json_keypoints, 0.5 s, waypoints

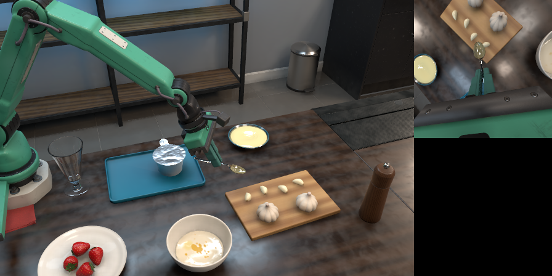R 516 -200 124, 38 -15 -91, -50 -86 -7, 6. Camera 248 -956 803, 24 76 -60, 95 -31 -1
{"arm": {"points": [469.5, -181.9, 233.2, 521.9, -188.7, 124.7, 509.2, -210.7, 122.9]}}

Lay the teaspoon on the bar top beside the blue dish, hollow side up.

{"arm": {"points": [548.3, -103.7, 179.9, 622.9, -107.2, 85.5, 616.7, -126.1, 83.4]}}
